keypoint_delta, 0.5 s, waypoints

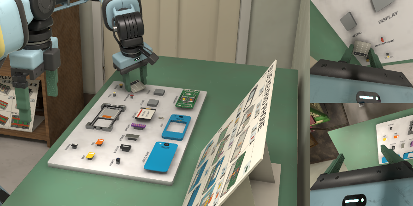R -223 449 920, 0 100 0, 25 0 97, 110. L -50 633 1435, 7 96 27, -83 21 -52, 45. Base. Camera 1468, 1 44 90, 100 -1 0

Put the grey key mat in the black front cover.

R500500500 L454474385487498494500518433
